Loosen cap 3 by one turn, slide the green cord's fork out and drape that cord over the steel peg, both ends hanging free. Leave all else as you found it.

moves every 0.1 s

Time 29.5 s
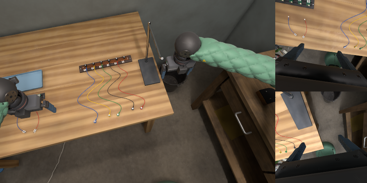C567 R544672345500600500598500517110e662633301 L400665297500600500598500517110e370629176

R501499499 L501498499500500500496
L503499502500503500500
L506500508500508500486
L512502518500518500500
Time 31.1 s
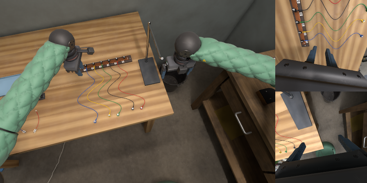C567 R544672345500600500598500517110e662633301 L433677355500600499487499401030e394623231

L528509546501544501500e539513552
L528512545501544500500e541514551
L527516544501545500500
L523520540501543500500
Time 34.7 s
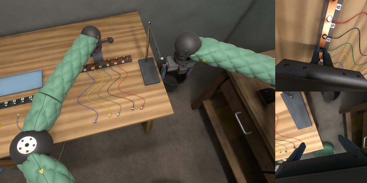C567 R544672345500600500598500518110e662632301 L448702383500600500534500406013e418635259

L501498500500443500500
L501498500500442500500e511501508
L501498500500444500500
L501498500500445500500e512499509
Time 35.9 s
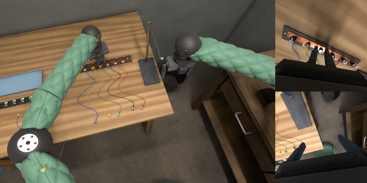C567 R544672345500600500598500518110e662633301 L448702383500600500589500545023e420629259

L500498498501536500500e505513508
L500498499500551500500
L501498499500556501500e508513510
L501499499500557501500
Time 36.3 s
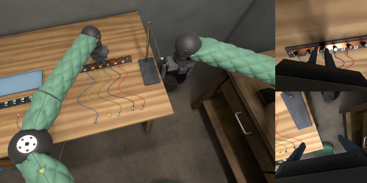C567 R544672345500600500598500517110e662633301 L448702383500600500597500476023e419632259

L501498499500557500500e508511508
L501498499500556500500
L501498499500557500500
L501499499500556500500e508512508
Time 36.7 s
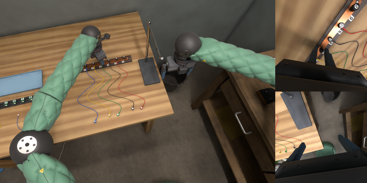C567 R545672345500600500598500517110e662633301 L448702383500600500549500413023e418634259

L501499499500556500500
L501497499501556501500
L500498498500556501500e507512507
L500498499500557500500
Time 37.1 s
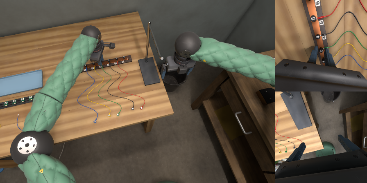C567 R544672345500600500598500517110e662633301 L448702383500600500471500404023e418636259

L501498499500556500500e509509509
L501499499500556500500
L501497499500557500500
L500499499500542500500e508510507
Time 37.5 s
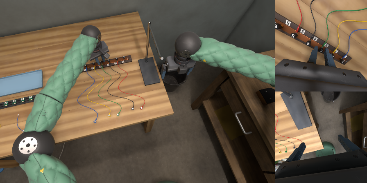C567 R545672345500600500598500517110e662633301 L448702383500600500412500453023e417638259

L500498499501521500500
hold
L501498499500500500477
L501498499
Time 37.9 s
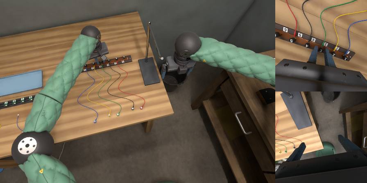C567 R544672345500600500598500517110e662633301 L448702383500600500408500462023e417638259

hold
hold
hold
L501498499500486501500
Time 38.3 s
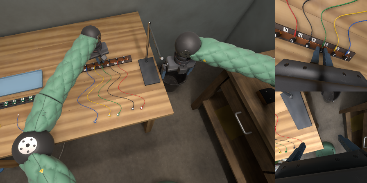C567 R545672345500600500598500517110e662633301 L448702383500600500408500461013e417638259

L501498499500464501500
L501498499500449500500e510502507
L501498499500444500500
L501498499500444500500e511501509
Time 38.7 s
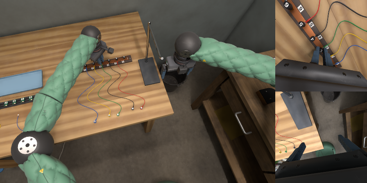C567 R544672345500600500598500518110e662633301 L448702383500600500456500410013e418637259

L501498499500443500500
L501498499500443500500e510501507
L501498499500444500500
L501498500500443500500e511502508
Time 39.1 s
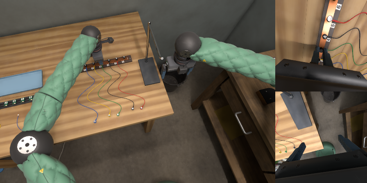C567 R545672345500600500598500517110e662633301 L448702383500600500534500406013e418635259

L501498500501444500500
L501498500501443500500e511499509
L501498500500443500500
L501498500500443500500e512499509
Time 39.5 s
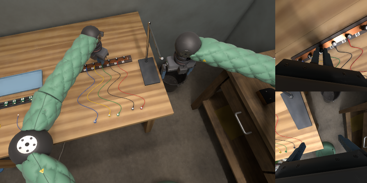C567 R545672345500600500598500517110e662633301 L448702383500600499592500461013e419632259

L501498500501444500500
L500498501501444500500
L500498500500443500500e512500509
L500498501500457500500
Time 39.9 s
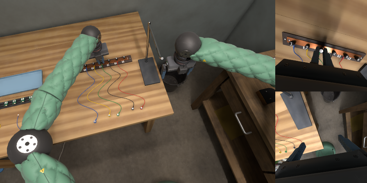C567 R545672345500600500598500517110e662633301 L448702383501600499593500538013e420630259

L500498501501479501500
L500498501501495501500
hold
L501498499500500500500
hold
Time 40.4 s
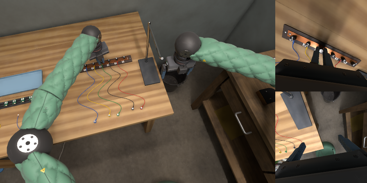C567 R544672345500600500598500518110e662633301 L448702383500600499588500547013e420629259

hold
hold
hold
L501498498500500500500
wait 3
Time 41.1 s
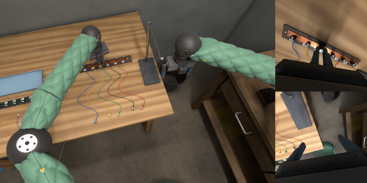C567 R545672345500600500598500517110e662633301 L448702383500600499588500547013e420629259

L501498498500500500510
hold
hold
hold
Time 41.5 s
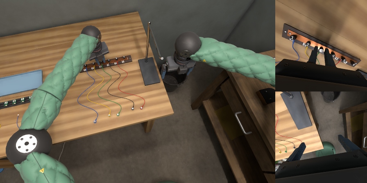C567 R544672345500600500598500518110e662633301 L448702382500600499588500547023e420629259

L501498499500503501500
L501498497501509501500
L502499494501514500500
L502500489501515500500
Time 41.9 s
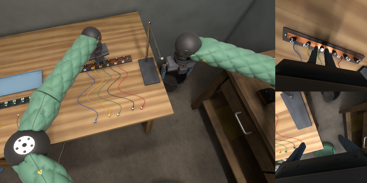C567 R544672345500600500598500518110e662633301 L449702381500600500594500535023e419629258

L504502487500512500500
L502504491500507500500
L502505496
hold
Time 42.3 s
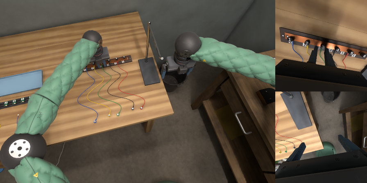C567 R544672345500600500598500517110e662633301 L449704378500600500597500526023e416630256

hold
L501498498500500500477
hold
hold
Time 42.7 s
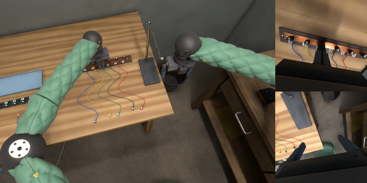C567 R544672345500600500598500518110e662633301 L449704378500600500597500526003e415630256

hold
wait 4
L501497499
hold
L501497498
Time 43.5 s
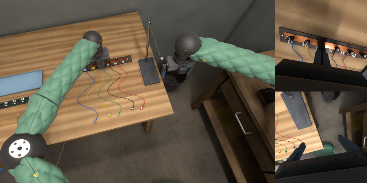C567 R544672345500600500598500518110e662633301 L449704378500600500597500526003e415630256

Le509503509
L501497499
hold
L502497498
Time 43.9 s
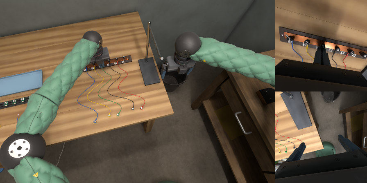C567 R545672345500600500598500517110e662633301 L450704378500600500597500526003e416629256

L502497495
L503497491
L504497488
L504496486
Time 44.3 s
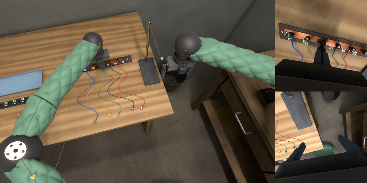C567 R544672345500600500598500517110e662633301 L451704375500600500597500526003e414628254

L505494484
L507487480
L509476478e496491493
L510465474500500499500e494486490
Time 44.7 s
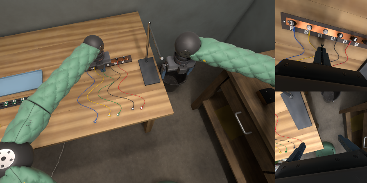C567 R544672345500600500598500517110e662633301 L453699368500600501597500526003e409625248

L513457470500500497500e490485484
L513453467501500494500e486488481
L514452466502500491500e484491479
L514453467502500489500e483495478
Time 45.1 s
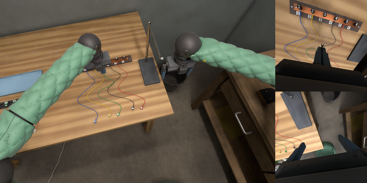C567 R545672345500600500598500518110e662633301 L458682355507600503596492526003e402617237

L515451466502501487500e482497476
L515454467503501486500e482501476
L514452467503501485500e482503476
L514451467503501484500e482506476
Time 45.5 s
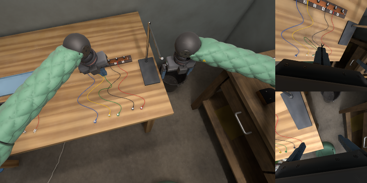C567 R544672345500600500598500518110e662633301 L464662341526596507593473524003e392616224

L514450468504501483500e483507477
R503499500 L515450469504501482500e484508477
R507499500 L514450471504501482500e487507480
R514499501 L513447472504501483500e489506482
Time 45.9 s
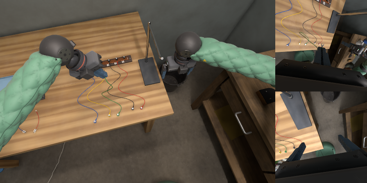C567 R545672346500600500598500517110e663633301 L469642329548587512584451521003e385617212

R521498502 L512447475504501484500e491506485
R528498504 L512445476503501484500e493504488
R533499505 L511446478503501486500e496502492
R536499506 L509443481503501488500e498499495
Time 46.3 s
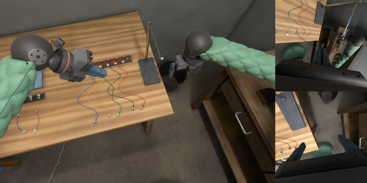C567 R556672347500600500598500518110e671634298 L473621319565574515572433517003e381618204

R537499506 L507443484502501489500e501495499
R534499505 L506445488502501492500e504491503
R531500504 L505451491501501495500e507490507
R525499504 L504461495501500497500e508490510
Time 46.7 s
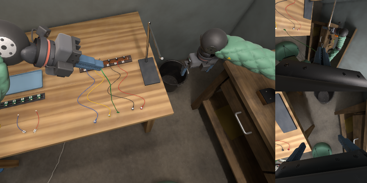C567 R569672350500600500598500518110e681635293 L475599314574566517564424514003e381614202

R517498503 L502473497e507492510
R508498501 L501485499e505495508
R504499499 L500493499
R502499499
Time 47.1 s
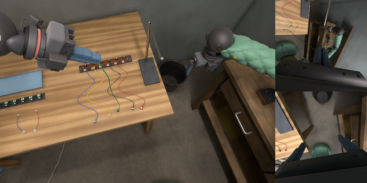C567 R574672351500600500598500518110e684636292 L475592314575564517563424514003e383611203

hold
hold
hold
R501498499 L502499499
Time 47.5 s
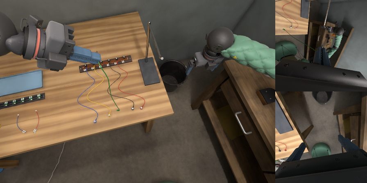C567 R574672351500600500598500517110e684636292 L475592314575564517563424514003e383611203

R502497498
hold
hold
hold
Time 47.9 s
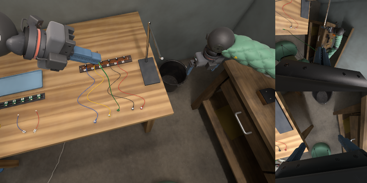C567 R574671350500600500598500518110e685635292 L475592314575564517563424514003e383611203

L504498500
L507498501
L513498502
L518498503
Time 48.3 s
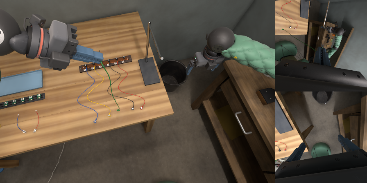C567 R574671350500600500598500517110e685635292 L477592314575564517563424514003e383611204

L524499505
L527499507e512493519
L534499509e515491523
L539498510e517490526
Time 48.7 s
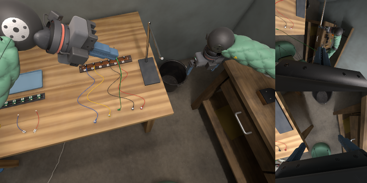C567 R574671350501600500598500518110e685636292 L488592318574565517563424514003e387608210

L545498512e520490529
L550498514e524488532
L554498517e528488535
L557498519e532487538
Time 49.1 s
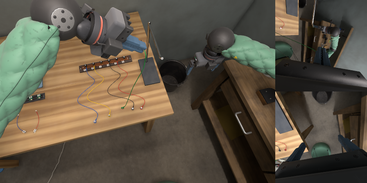C567 R574671350500600500598500518110e685635292 L508592324574565517563424514003e396602220

L554499523e534489539
L549498527e536491539
L540498531e536494538
L533499533e536498538
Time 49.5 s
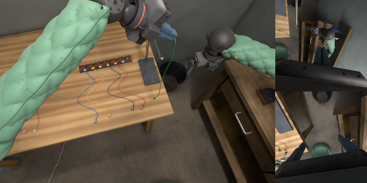C567 R575672350500600500598500518110e685635292 L526592333574565517563424514003e410596234

L524499535e534501535
L517499537e532503532
L505498535e527506528
L495498532e522508524
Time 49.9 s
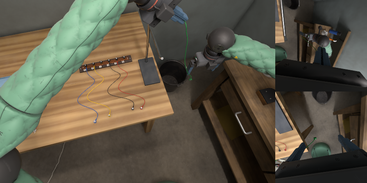C567 R575671350500600500598500518110e685635291 L536592351574565517563424514003e422596245

L481498529e515511519
L472498525e509511515
L462498520e503512510
L458499515e498520510
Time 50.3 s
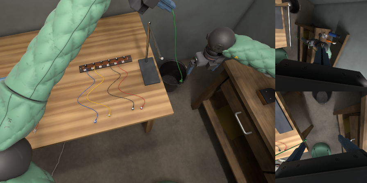C567 R575671350500600500598500517110e685635291 L526592362574565517563424514003e424598249

L453501509e492527509
L450505504e488524504
L448510497e482520495
L447514491e478519490
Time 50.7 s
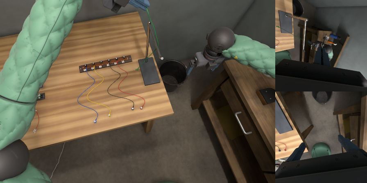C567 R575672350500600500598500518110e685635291 L506594365575564517563424514003e417606247

L449518488e476520488
L451523488e476522488
L457529489e478524489
L462535490e480525490
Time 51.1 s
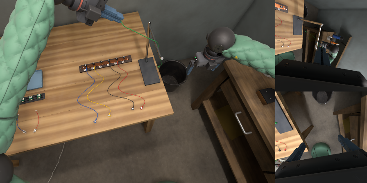C567 R574671350500600500598500517110e685635291 L485604360575564517563423514003e404614239

L468541492e482527492
L475545494e485527495
L484551495e487528496
L491555496e489529497
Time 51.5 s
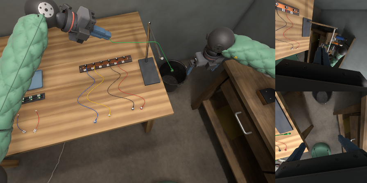C567 R574671350500600500598500518110e685635291 L474623358575564517563424514003e395624233

L499555498e493528501
L506554500e497526505
L515552502e502524511
L522549504e505522513
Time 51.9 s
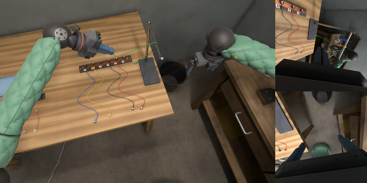C567 R574671350500600500598500518110e685635291 L475643358575564517563423514003e392634231

L529544506e509520517
L534543507e513519522
L537537507e515517523
L536534507e516516523
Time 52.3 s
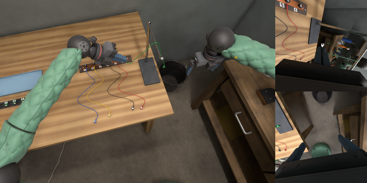C567 R574671350500600500598500518110e685635291 L488664361575565517563424514003e395640237

L535527506e517513523
L532523506e517512522
R500498499 L530517505e517510521
L527512505e517508520
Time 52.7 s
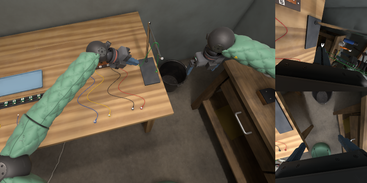C567 R574671350500600500598500517110e685635291 L502675364574565517563424514003e400643243

L522509504
L518506503
L511504501
L508502501
